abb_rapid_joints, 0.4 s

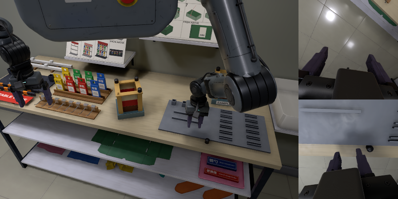R joints -44 13 10 105 -32 -58 41, 131 -330 867, 0 1 -100, -20 -98 -1, 37. L joints 47 82 -104 139 -49 -43 130, 150 320 1050, 0 0 -100, 0 -100 0, 94. Torso joints 688. Base. Camera -544 -45 1555, 79 -9 -61, -12 -99 -1
T_ROB_R: MoveAbsJ [-43.5,12.6,10.1,104.8,-32.1,-58.0,41.1], vmax, fine, tool0;
T_ROB_R: g_MoveTo 37.3;
T_ROB_L: MoveAbsJ [47.0,82.5,-103.9,138.6,-48.6,-43.1,129.9], vmax, fine, tool0;
T_ROB_L: g_MoveTo 94.0;
Set_torso [687.6];
Set_base [0.0,0.0,0.0];

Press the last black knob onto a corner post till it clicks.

T_ROB_R: MoveAbsJ [-45.3,11.4,16.9,96.4,-31.2,-49.0,43.1], vmax, fine, tool0;
Set_base [0.0,0.1,0.0];
